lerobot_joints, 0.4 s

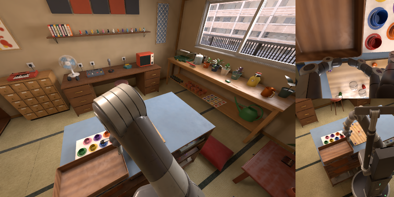R joints -46 29 -18 120 8 33 1, 471 234 87, 6 1 -100, 99 12 6, 14, tips 0 -20 158, 30 125 157, 0 18 160, -30 119 162. Torso joints 791. Base. Camera 24 135 853, 77 -20 -61, -25 -97 0
{"j1.pos": -46.1, "j2.pos": 29.4, "j3.pos": -18.1, "j4.pos": 120.4, "j5.pos": 7.6, "j6.pos": 33.4, "j7.pos": 1.2, "grip.pos": 9, "thumb_x.pos": 0.0, "thumb_y.pos": -19.5, "thumb_z.pos": 157.7, "index_x.pos": 30.3, "index_y.pos": 124.9, "index_z.pos": 156.6, "middle_x.pos": 0.0, "middle_y.pos": 17.9, "middle_z.pos": 159.8, "ring_x.pos": -30.3, "ring_y.pos": 119.0, "ring_z.pos": 162.0, "t1.pos": 790.5, "forward.pos": 0.0, "left.pos": 0.0, "turn_left.pos": 0.0}

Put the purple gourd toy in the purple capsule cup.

{"j1.pos": -44.4, "j2.pos": 23.1, "j3.pos": -21.7, "j4.pos": 133.2, "j5.pos": 10.8, "j6.pos": 25.9, "j7.pos": 1.3, "grip.pos": 9, "thumb_x.pos": 0.0, "thumb_y.pos": -20.2, "thumb_z.pos": 157.7, "index_x.pos": 30.3, "index_y.pos": 125.0, "index_z.pos": 156.5, "middle_x.pos": 0.0, "middle_y.pos": 18.0, "middle_z.pos": 159.7, "ring_x.pos": -30.3, "ring_y.pos": 121.5, "ring_z.pos": 159.4, "t1.pos": 791.2, "forward.pos": 0.0, "left.pos": 0.0, "turn_left.pos": 0.0}
